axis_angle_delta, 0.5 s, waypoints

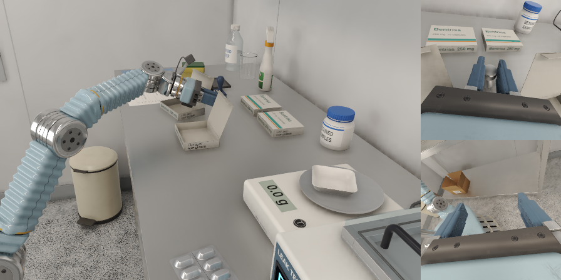R 390 -301 937, 30 82 -50, 85 -46 -26, 94. L 325 810 962, 84 45 -32, 47 -88 0, 24. Camera 790 -110 1363, -42 78 -46, 87 49 2

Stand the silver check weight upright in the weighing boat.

right position: 0.0 0.0 0.0; rotation: 0.63 -0.77 -0.06 0.1
left position: -6.5 -4.1 5.7; rotation: 0.02 -0.04 -1.00 12.3; gripper: 1.4
